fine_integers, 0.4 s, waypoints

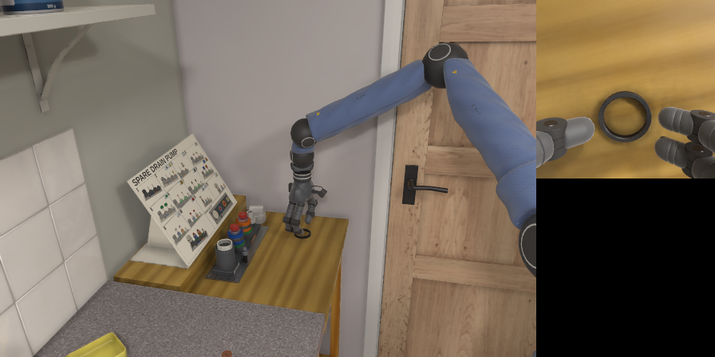R 431 -920 33, 1 0 -100, 66 75 1, 56, tips 0 -40 164, 15 39 166, -15 39 166. Base. Camera 701 365 795, -11 -91 -40, -99 14 -4
43126,-92026,3328,10983,29361,67,5582,0,-3978,16399,1517,3855,16568,-1517,3854,16596,0,0,0

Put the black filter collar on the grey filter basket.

43119,-92159,893,10991,29374,-6,5614,0,-3901,16364,1517,3893,16627,-1517,3855,16604,3,0,-6
